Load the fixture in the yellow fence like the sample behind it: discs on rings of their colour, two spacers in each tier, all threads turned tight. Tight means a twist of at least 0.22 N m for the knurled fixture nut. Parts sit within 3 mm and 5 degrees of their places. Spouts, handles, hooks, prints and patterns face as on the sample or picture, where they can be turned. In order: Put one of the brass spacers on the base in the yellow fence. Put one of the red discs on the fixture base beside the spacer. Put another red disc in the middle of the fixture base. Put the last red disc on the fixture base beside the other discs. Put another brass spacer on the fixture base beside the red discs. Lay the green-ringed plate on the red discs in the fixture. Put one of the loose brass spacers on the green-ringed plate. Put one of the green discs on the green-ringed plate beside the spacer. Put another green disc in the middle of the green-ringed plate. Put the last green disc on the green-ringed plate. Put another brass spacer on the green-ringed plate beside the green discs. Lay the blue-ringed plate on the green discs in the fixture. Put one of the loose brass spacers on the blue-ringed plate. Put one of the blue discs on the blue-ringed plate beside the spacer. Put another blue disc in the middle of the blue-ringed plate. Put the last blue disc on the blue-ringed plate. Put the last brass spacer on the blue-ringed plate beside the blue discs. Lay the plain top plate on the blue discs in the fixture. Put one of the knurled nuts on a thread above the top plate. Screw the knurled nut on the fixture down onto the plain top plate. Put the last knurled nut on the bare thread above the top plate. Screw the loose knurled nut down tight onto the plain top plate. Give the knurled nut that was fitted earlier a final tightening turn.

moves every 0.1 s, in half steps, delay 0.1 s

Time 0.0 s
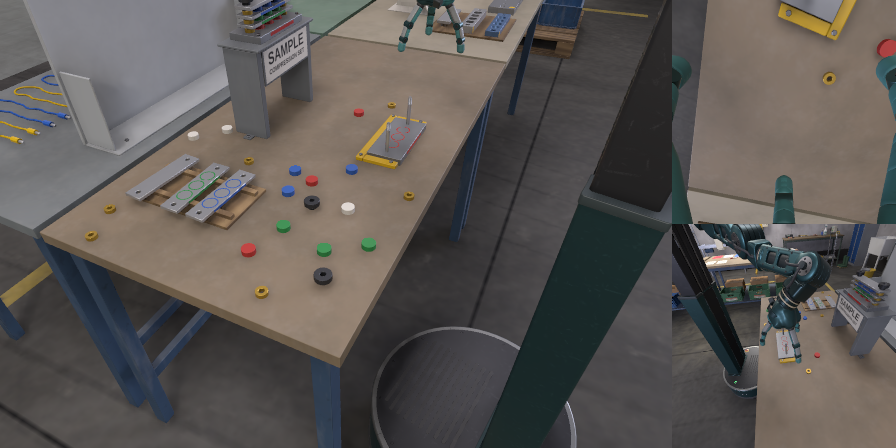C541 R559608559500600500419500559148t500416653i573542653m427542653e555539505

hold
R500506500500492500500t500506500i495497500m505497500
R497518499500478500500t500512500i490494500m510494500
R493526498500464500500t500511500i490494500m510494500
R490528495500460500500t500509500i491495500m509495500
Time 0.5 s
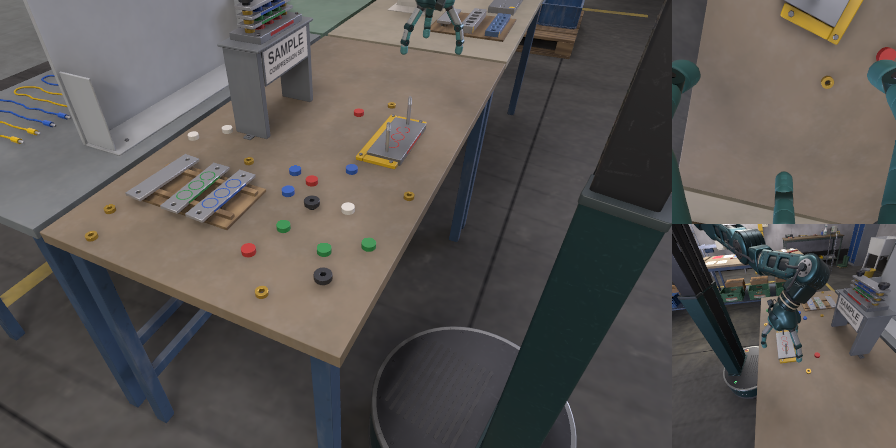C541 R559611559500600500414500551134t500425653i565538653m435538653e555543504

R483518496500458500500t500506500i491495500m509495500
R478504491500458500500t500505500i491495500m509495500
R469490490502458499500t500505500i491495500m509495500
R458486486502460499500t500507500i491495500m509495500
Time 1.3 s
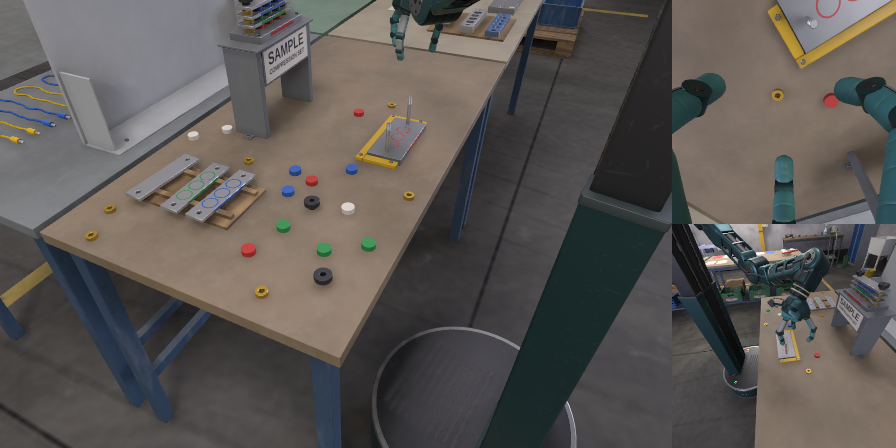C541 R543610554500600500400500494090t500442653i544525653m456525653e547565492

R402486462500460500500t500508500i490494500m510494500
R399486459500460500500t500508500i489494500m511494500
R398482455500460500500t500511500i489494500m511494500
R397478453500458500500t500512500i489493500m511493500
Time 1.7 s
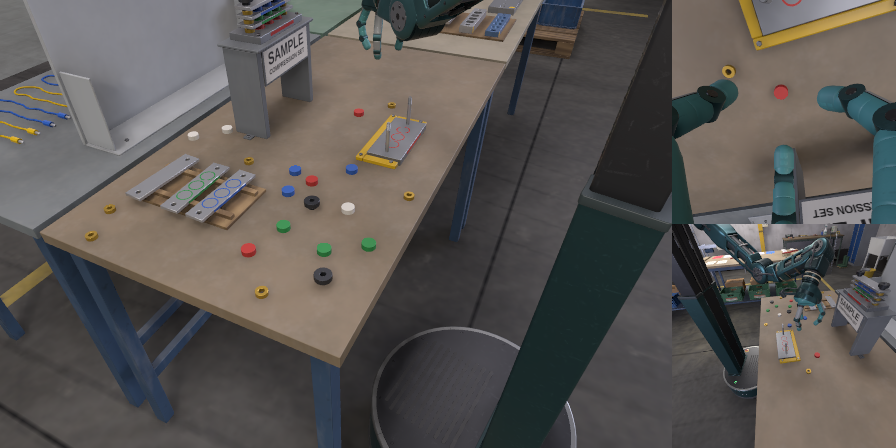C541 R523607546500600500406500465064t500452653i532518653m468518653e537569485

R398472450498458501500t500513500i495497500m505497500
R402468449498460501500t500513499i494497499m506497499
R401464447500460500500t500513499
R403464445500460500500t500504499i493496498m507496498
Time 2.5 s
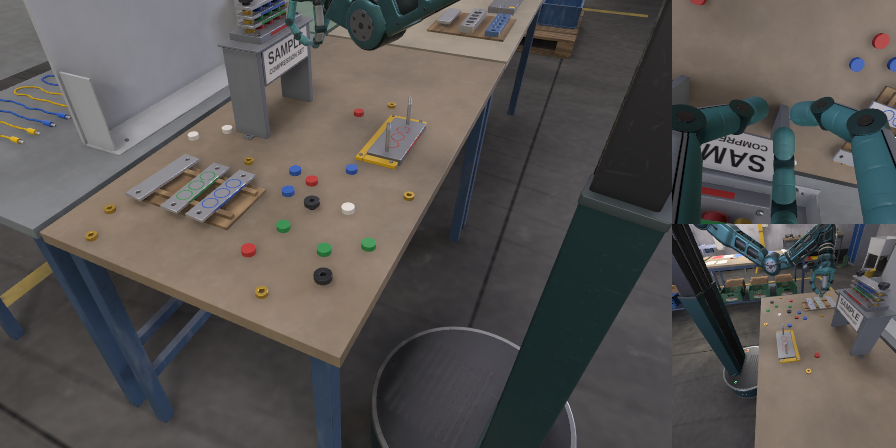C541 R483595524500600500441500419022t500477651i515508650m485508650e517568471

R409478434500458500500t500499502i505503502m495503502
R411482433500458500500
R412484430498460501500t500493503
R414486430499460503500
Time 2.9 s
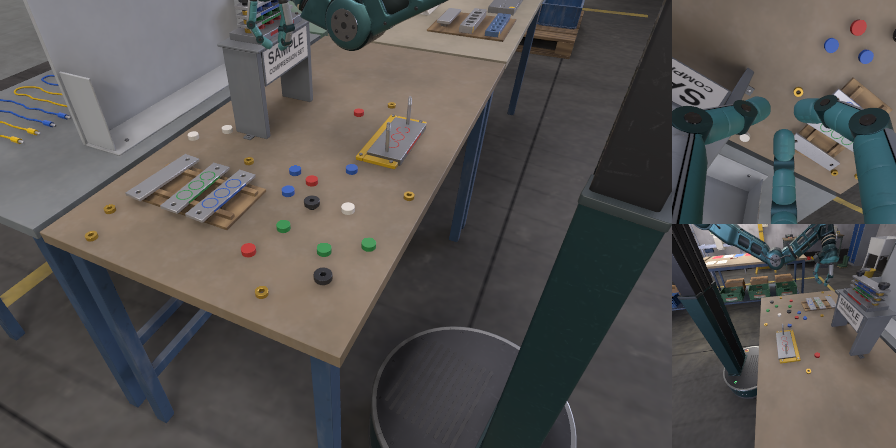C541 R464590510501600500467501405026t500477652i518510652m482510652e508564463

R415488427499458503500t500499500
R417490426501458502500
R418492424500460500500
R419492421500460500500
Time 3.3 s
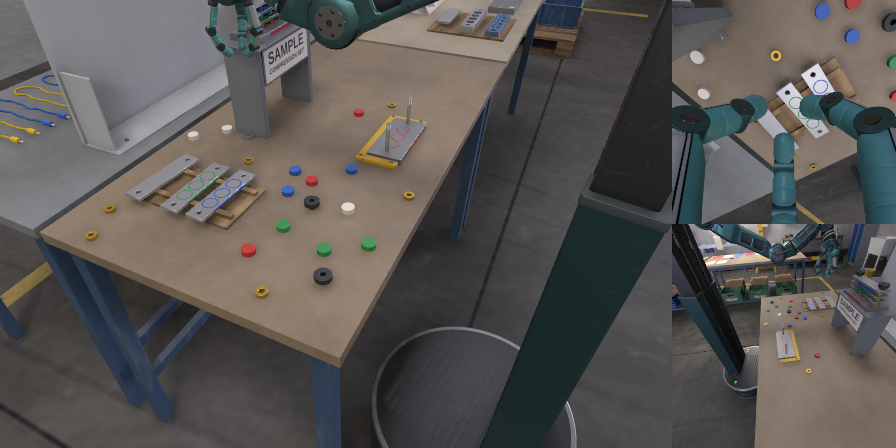C541 R446588495500600500497500400031t500476653i520512653m480512653e500560455

R421492420501460502500
R425494419501460502500
R426496416498460501500
R426496415498462501500
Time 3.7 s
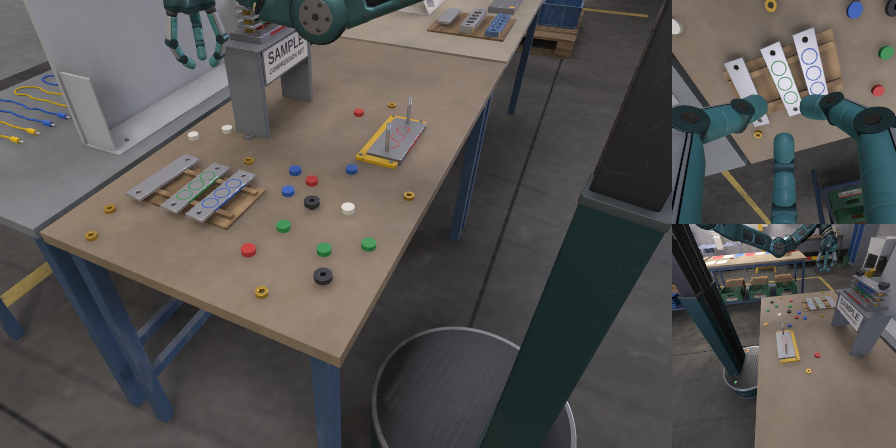C541 R430587478501600500525500403031t500476653i520512653m480512653e494555445

R431498417501466502500
R438498420501470502500
R449500432499476503500
R461500446498480501500
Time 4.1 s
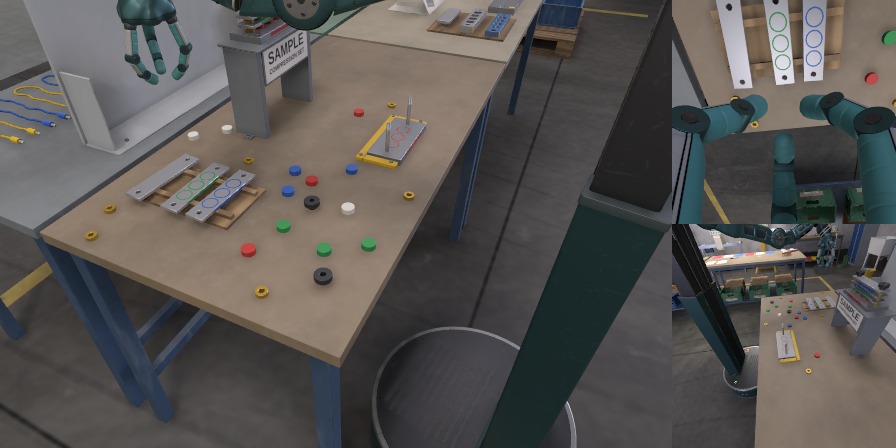C541 R417586461501600500547500412031t500476653i520512653m480512653e488547437

R475500467500488500500
hold
hold
R501500502
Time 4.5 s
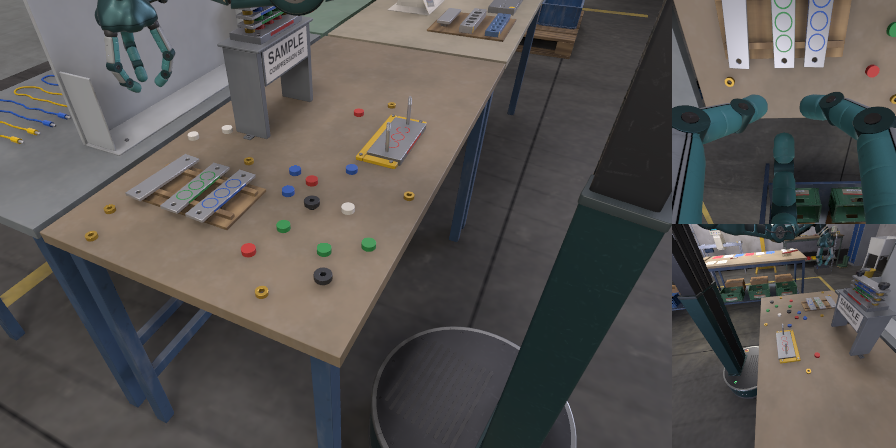C541 R412586455501600500553500415031t500476653i520512653m480512653e486540433

hold
B505500499
B516500495
B532500489
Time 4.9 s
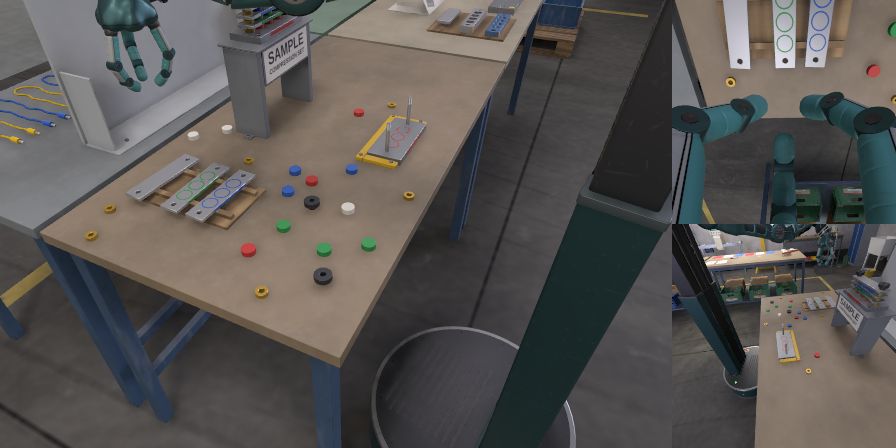C541 R412586456500600500553500415031t500476653i520512653m480512653e486541433

B546499484
B556499481
B560499481
B558499483
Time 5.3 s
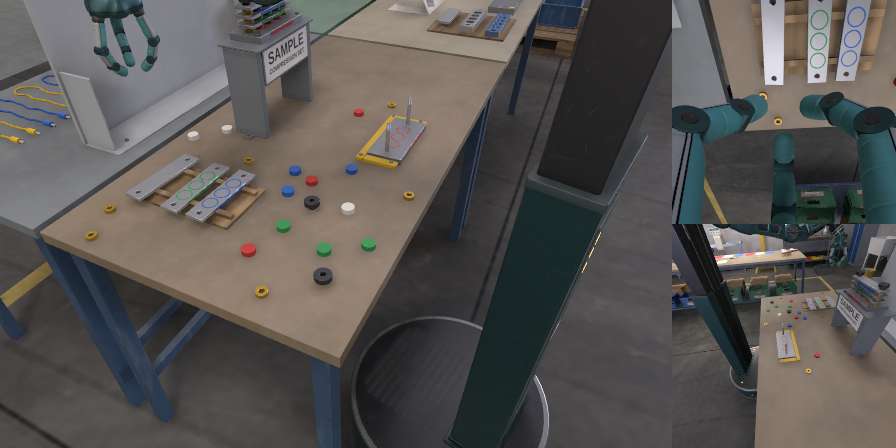C541 R398587476500600500549500413031t500476653i520512653m480512653e473541447

B549499484
B537500488
B521500494
B507500503
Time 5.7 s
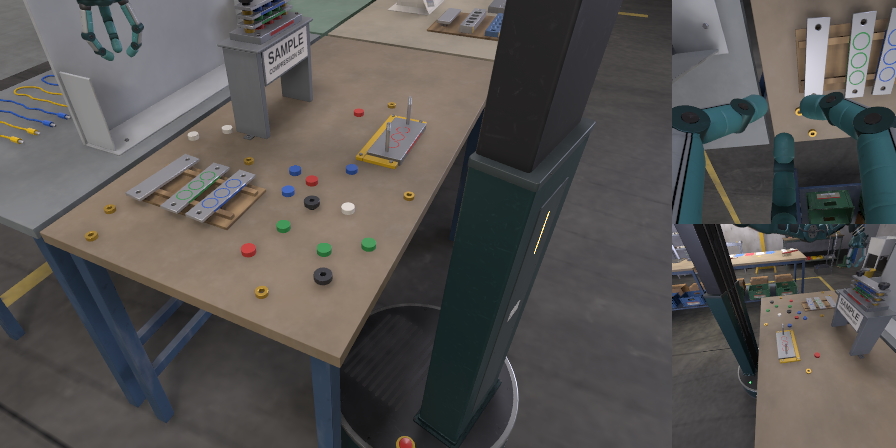C541 R385587495501600500546499411031t500476653i520512653m480512653e458540465

B501500518
B502500538
R500498494501498502500 B505500554
B506500562
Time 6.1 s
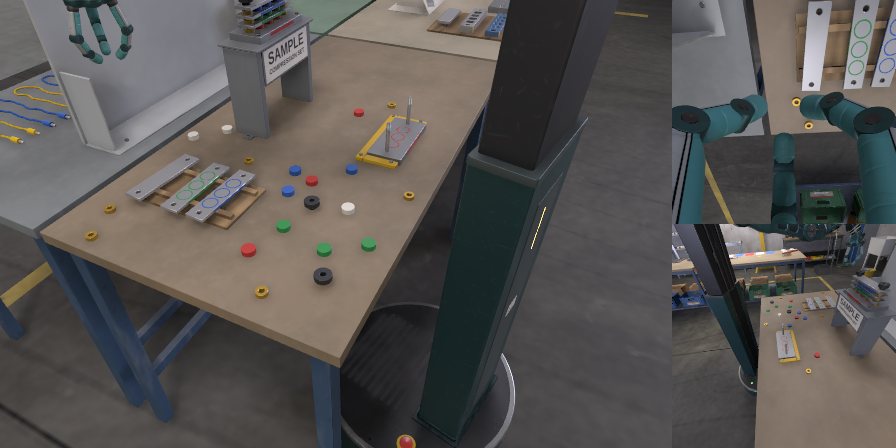C541 R382586484500600500552500414031t500476653i520512653m480512653e455540462

R494506500 B507500562
B506500555
B505500540
B502500520
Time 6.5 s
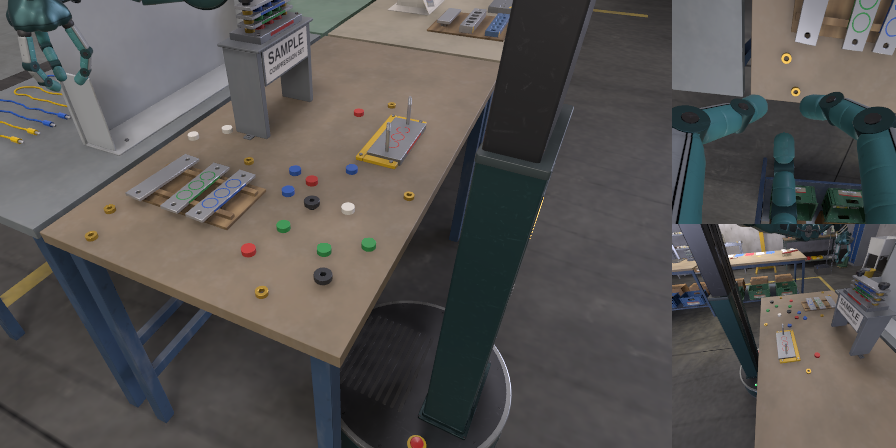C541 R373587456500600500566500425031t500476653i520512653m480512653e451541446

R503498503
R501500508
R500500506
hold
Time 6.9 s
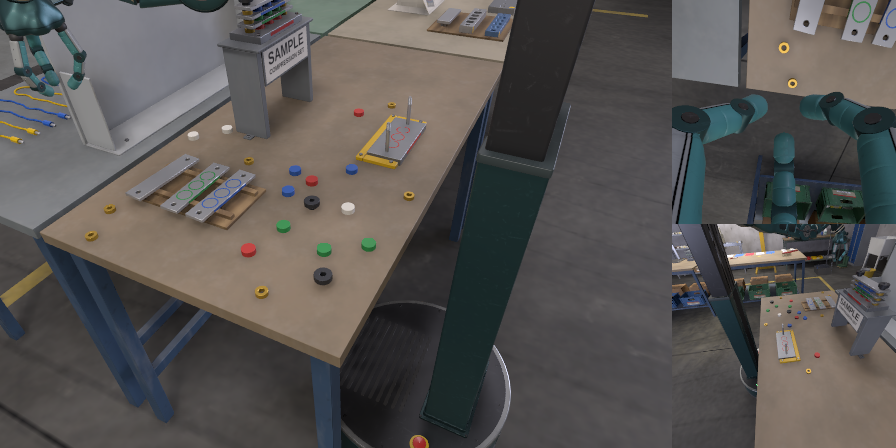C541 R373586453500600500567500426031t500476653i520512653m480512653e450542443

hold
hold
R500500500
R501508502e500508500
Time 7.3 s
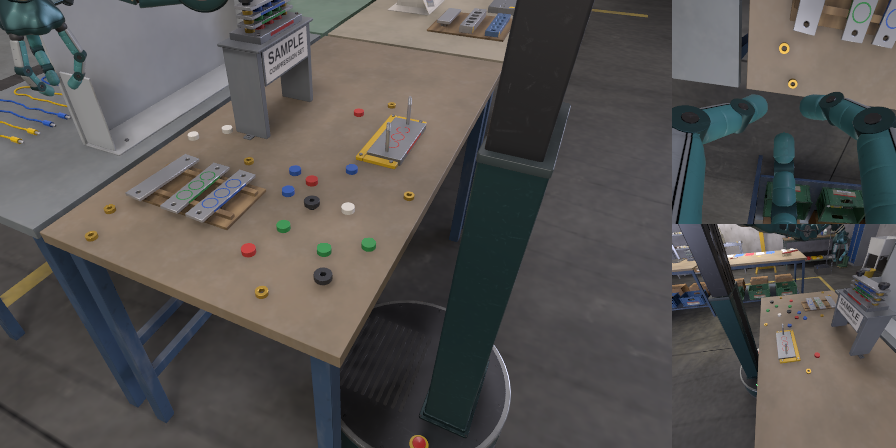C541 R373586453500600500567500426031t500476653i520512653m480512653e450542444

R501518502e500520500
R500530500e500532500
R500540500e500540500
R500550500e500544500
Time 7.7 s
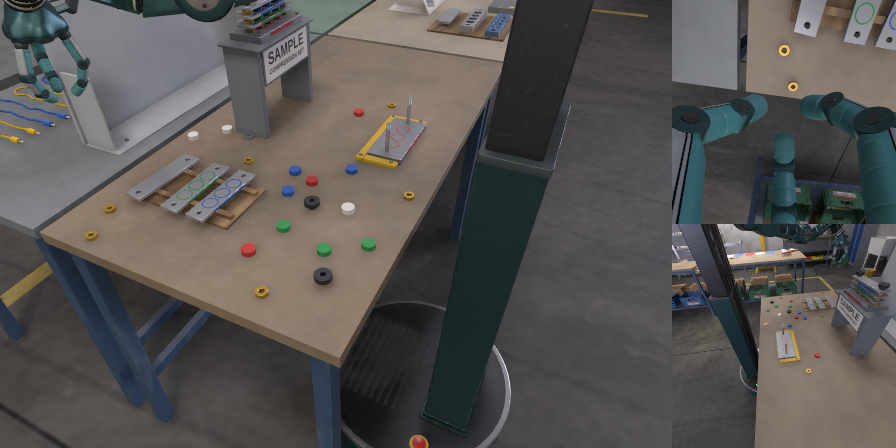C541 R373591454500600500567500426031t500476653i520512653m480512653e450545444

R500552500e502546499
R500548500e500544500
R500544500e500544500
R500542500e500544500
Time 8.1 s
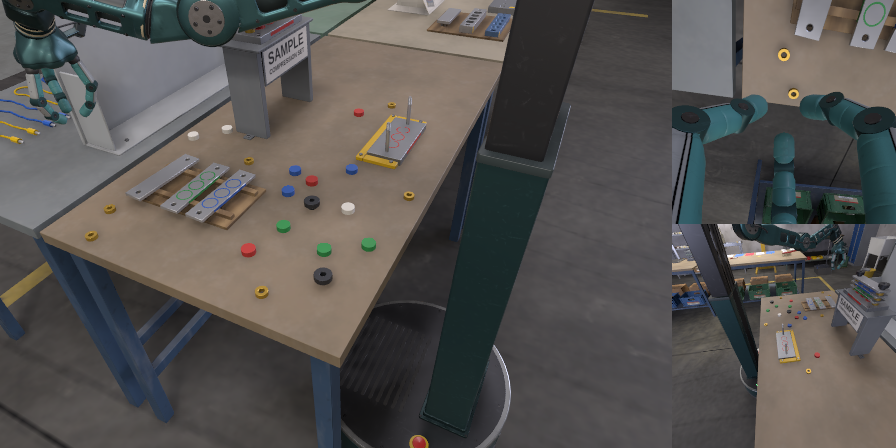C541 R373602454500600500567500426031t500476653i520512653m480512653e450554444

R500542500e500544500
R500542500e500542500
R500540500e500540500
R500538500e500540500
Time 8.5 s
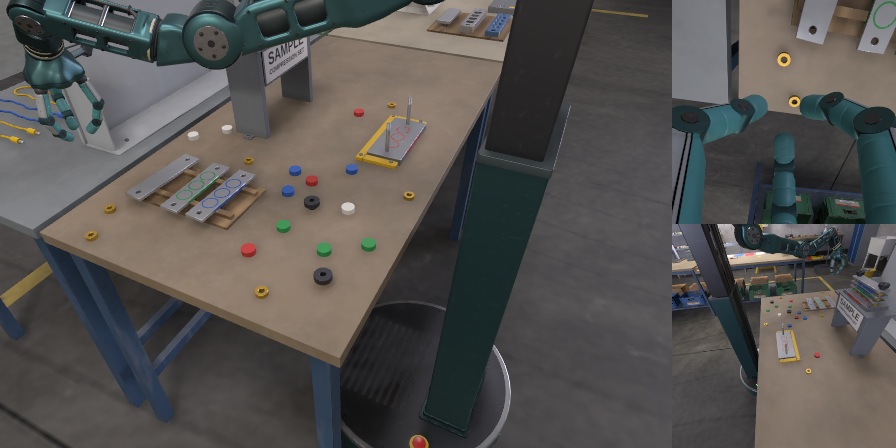C541 R373610454500600500567500426031t500476653i520512653m480512653e450563444

R500540500e500542500
R500542500e500542500
R500542500e500542500
R500542500e500542500
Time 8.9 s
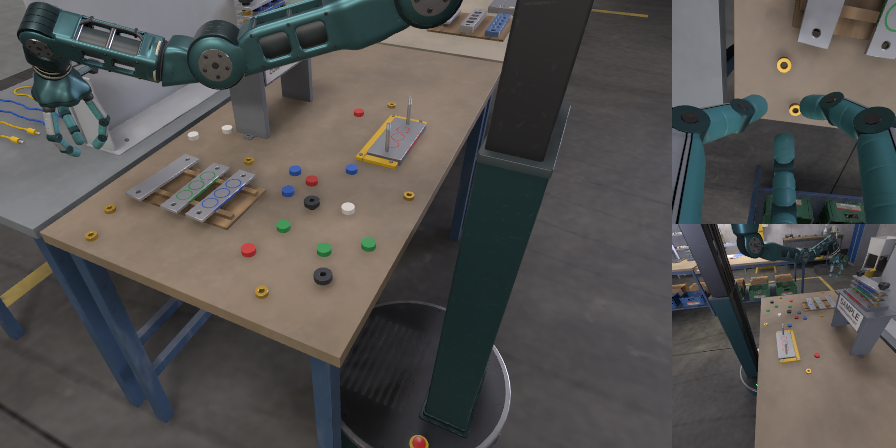C541 R373619454500600500567500426031t500476653i520512653m480512653e450572444

R500542500e500542500
R500540500e500542500
R500544500e500544500
R500542500e500544500
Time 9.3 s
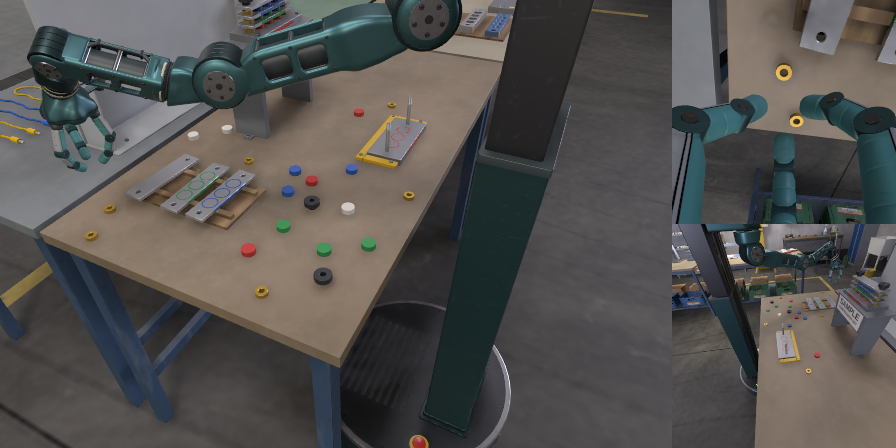C541 R373628454500600500567500426031t500476653i520512653m480512653e450581444

R500542500e500544500
R500540500e500544500
R500536500e498542501
R500526500e498532501
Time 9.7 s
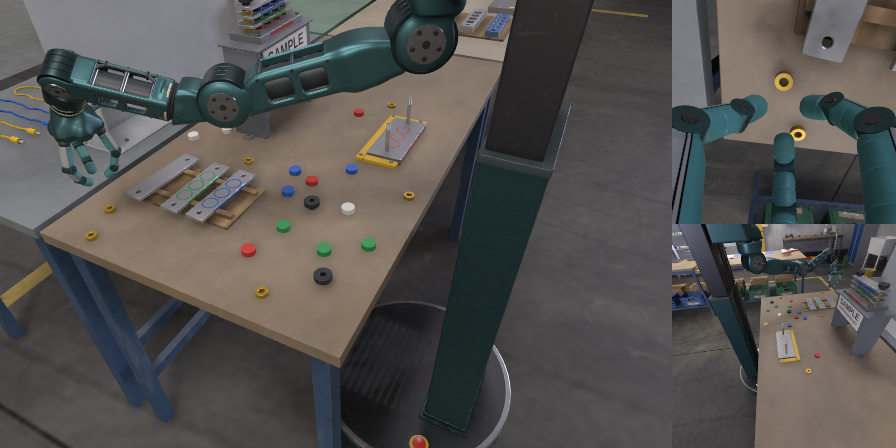C541 R373636453500600500567500426031t500476653i520512653m480512653e450590443

R500514500
hold
hold
hold
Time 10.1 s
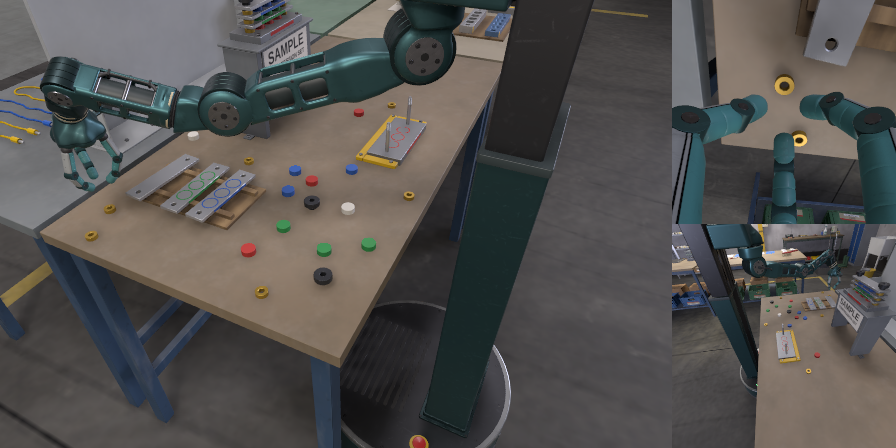C541 R373639453500600500567500426031t500476653i520512653m480512653e450594443

hold
R500522500
R500544500
R500568500
R498576501t500503500i497498500m503498500
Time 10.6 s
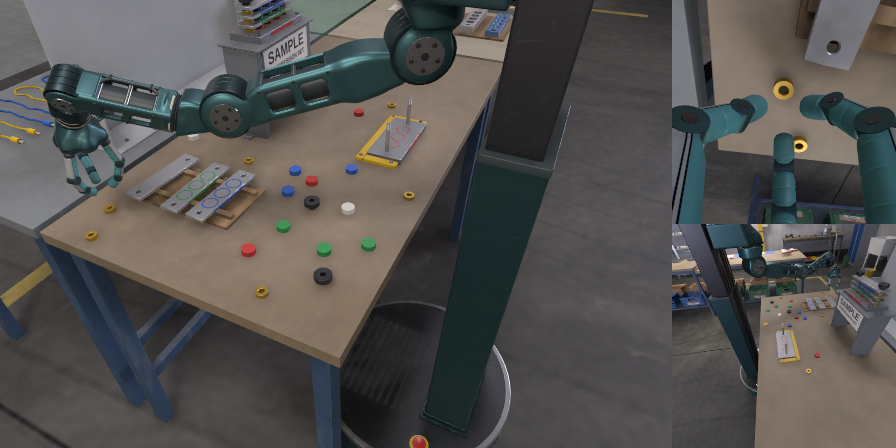C541 R373643453500600500567500426031t500476653i520512653m480512653e450595443

R500568500t500505500i495497500m505497500
R500546500t500505500
R500520500t500505500i495497500m505497500
R500506500t500505500i495497500m505497500
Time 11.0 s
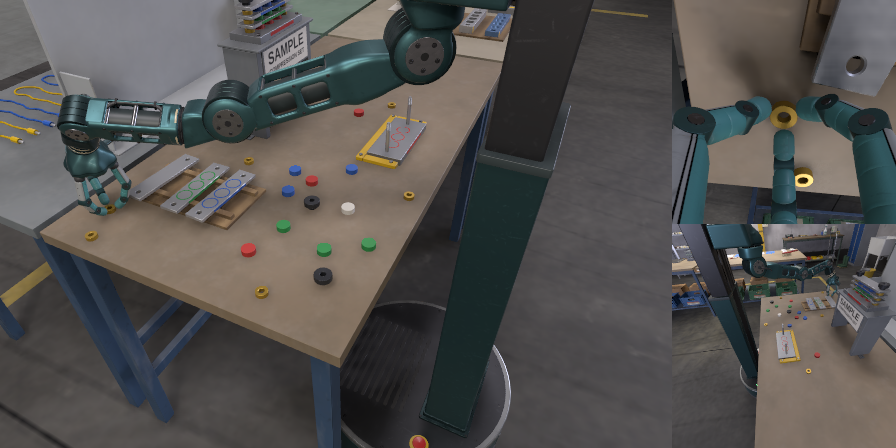C541 R373656453500600500567500426023t500480653i517510653m483510653e451597444

Rt500502499i497498499m503498499
Rt500505497i493496496m507496496
R500504500m508496495
R500496500m507496496
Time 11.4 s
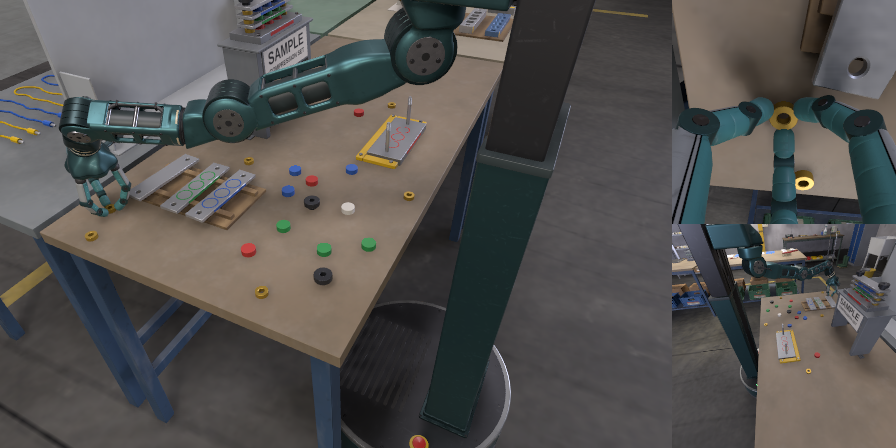C541 R373656453500600500567500426020t500481653i515509653m485509653e451597444

R500486500
R500480500
R500480500
R500488500
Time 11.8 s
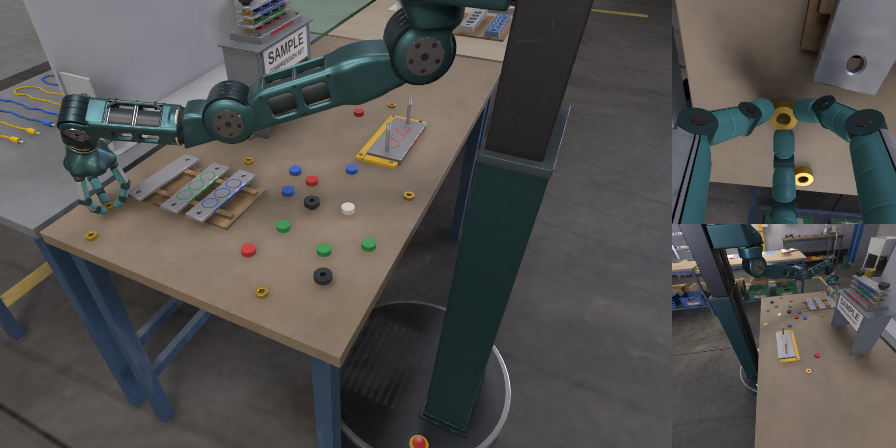C541 R373654453500600500567500426019t500482652i515509652m485509652e451598443

hold
hold
hold
R500496500
R500490500e500490500
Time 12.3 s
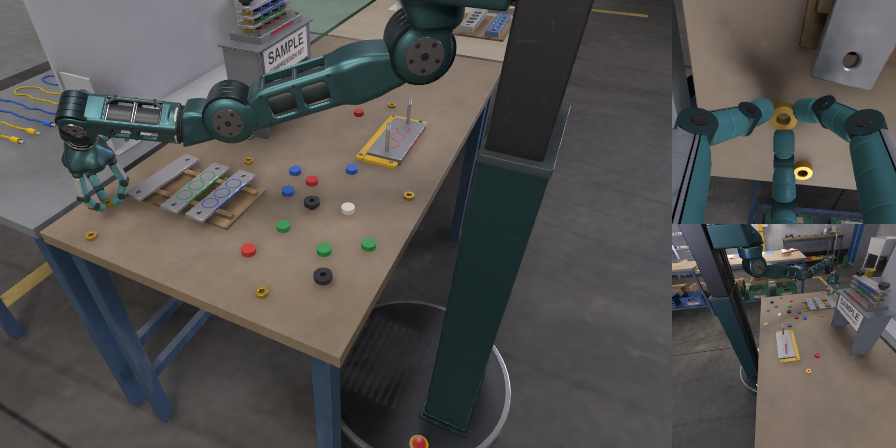C541 R373653453500600500567500426019t500482652i515509652m485509652e451597443

R500482500e500480500
R500474500e500472500
R503466501e500466500
R503458501e500458500
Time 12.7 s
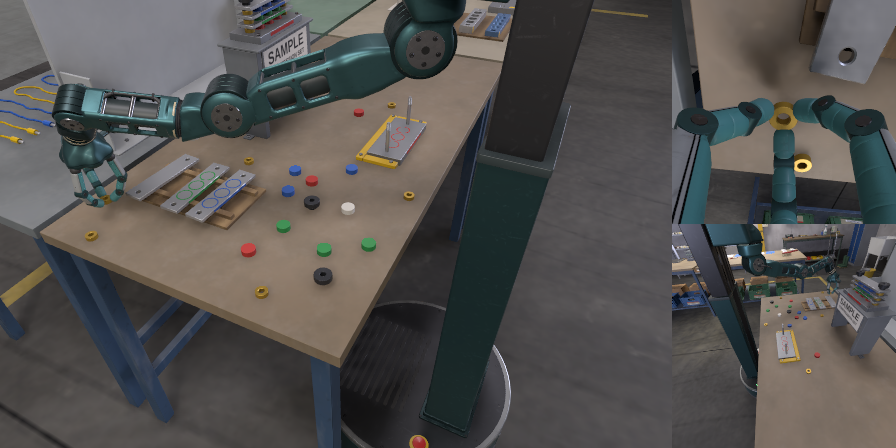C541 R373650453500600500567500426019t500482652i515509652m485509652e451594443

R500450500e500450500
R500444500e498448501
R500438500e498448501
R500442500e498450501
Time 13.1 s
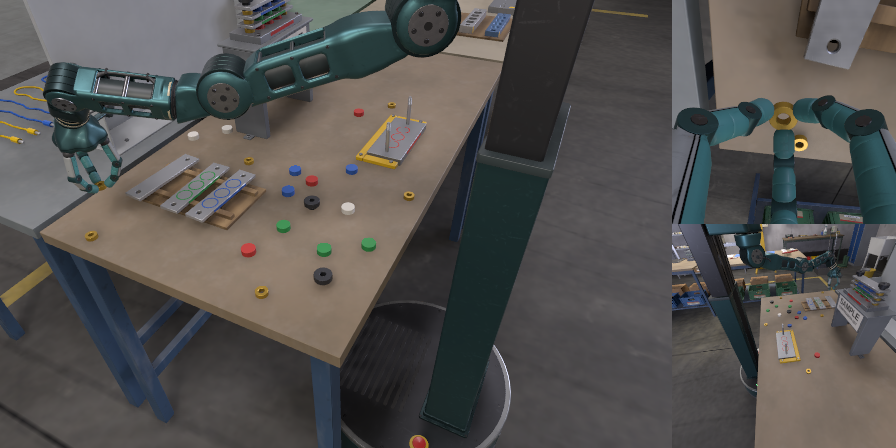C541 R373639453500600500567500426019t500482652i515509652m485509652e451584444

R500450500e500452500
R500454500e500452500
R500456500e500452500
R500454500e500452500
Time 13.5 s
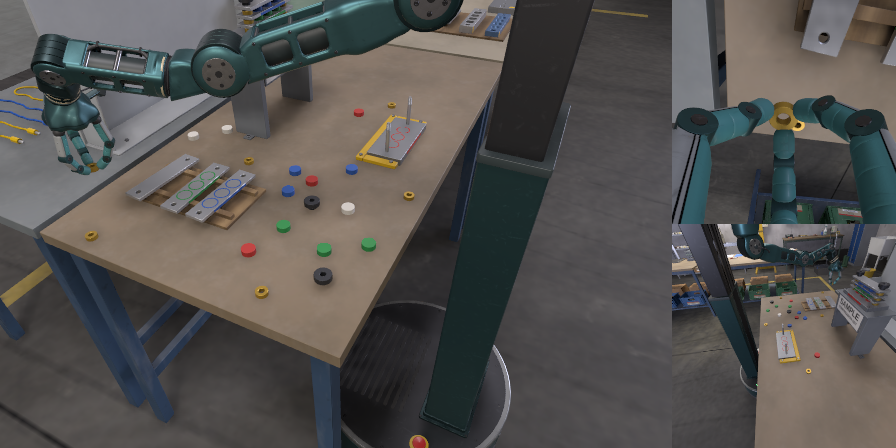C541 R373628453500600500567500426019t500482652i515509652m485509652e451574444

R500452500e500452500
R502452499e500454500
R502452499e500452500
R500452500e500452500
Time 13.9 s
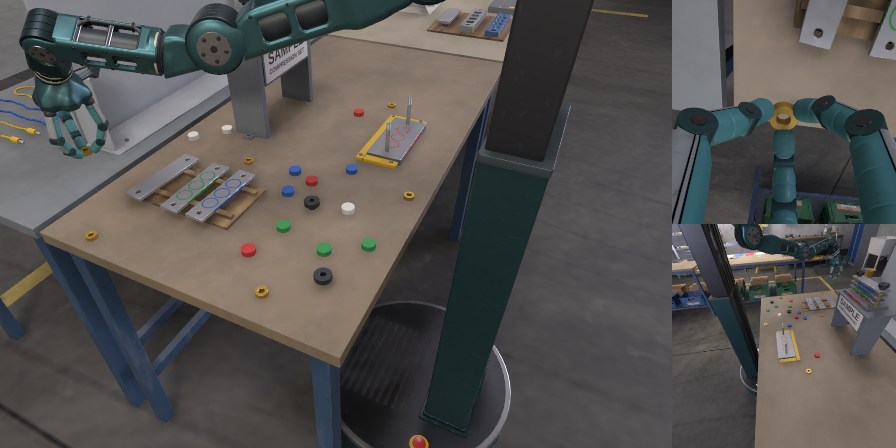C541 R373619453500600500567500426019t500482652i515509652m485509652e451564443

R500452500e498452501
R501452502e500452500
R501454502e500452500
R500452500e500452500
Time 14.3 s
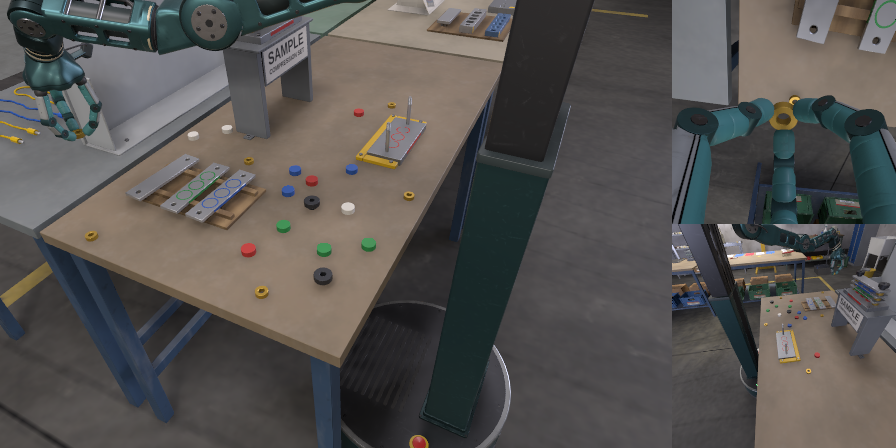C541 R373609453500600500567500426019t500482652i515509652m485509652e451555443

R500452500e500452500
R500452500e500452500
R500452500e500452500
R502454499e500454500
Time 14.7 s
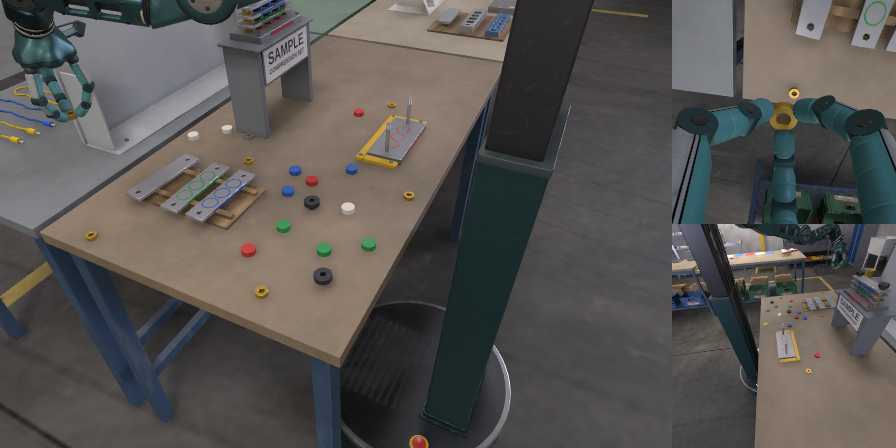C541 R373599453500600500567500426019t500482652i515509652m485509652e451545444

R502452499e500452500
R500454500e500452500
R500456500e500452500
R500464500e500454500
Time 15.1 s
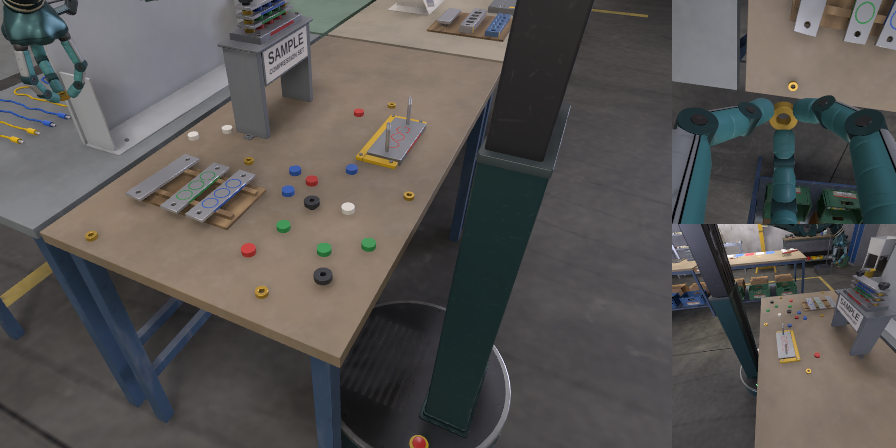C541 R373589453500600500567500426019t500482652i515509652m485509652e451535443

R500472500e500462500
R501482502e498478501
R501490502
hold
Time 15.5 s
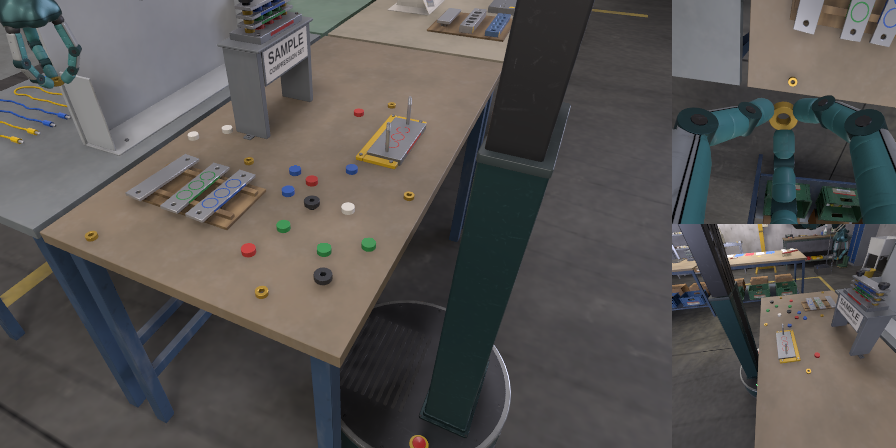C541 R373583453500600500567500426019t500482652i515509652m485509652e451527443

R500498500
hold
hold
R518496508500504500500
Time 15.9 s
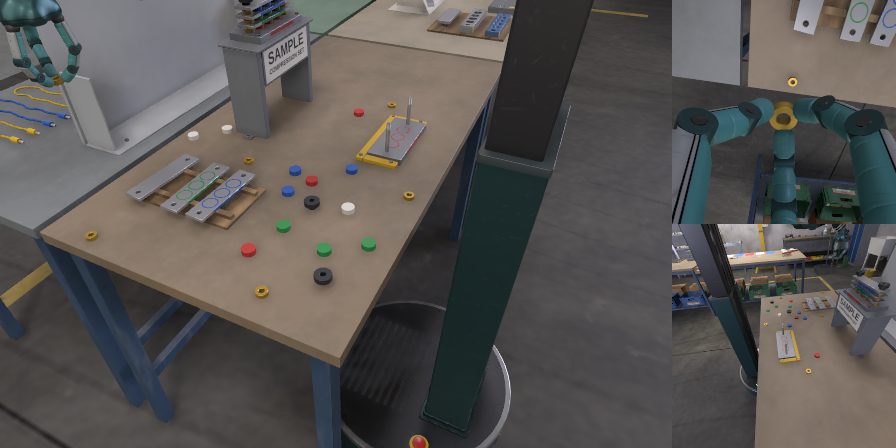C541 R373583454500600500567500426019t500482652i515509652m485509652e451528444

R539494520500508500500
R565500531499512498500
R581502540499516498500i494495497m506496497
R596506545500518500500
